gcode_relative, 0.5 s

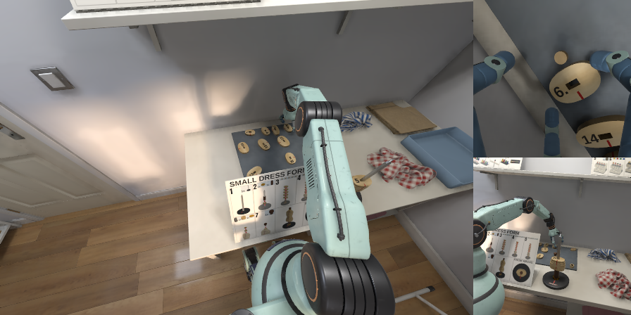R 672 -296 51, 15 -35 -92, -35 85 -38, 85, tips 0 -50 147, 44 26 147, -44 25 147. Base. Camera 42 194 725, 55 -13 -82, -22 -97 0

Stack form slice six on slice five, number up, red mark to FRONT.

G91 G1 X-1.6 Y1.5 Z-15.8 A0.0 B0.0 C0.0 S60.5
M100 (thumb) 0.0 12.5 -0.2
M100 (index) -9.5 -5.3 -0.3
M100 (middle) 11.3 -6.1 0.0
